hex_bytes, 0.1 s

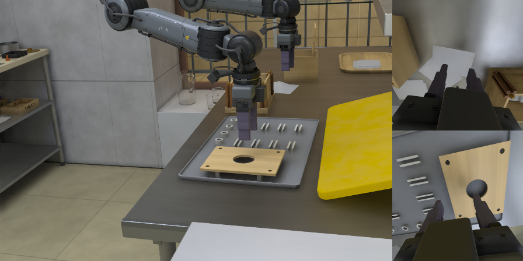R 99 436 1179, 0 100 0, -32 0 -95, 62. L 305 432 1813, 0 100 0, -45 0 -89, 41. Base. Camera 523, -2 34 94, 100 7 0

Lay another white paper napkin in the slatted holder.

80080080080080080057D7FD8038B48008008008FB800800800
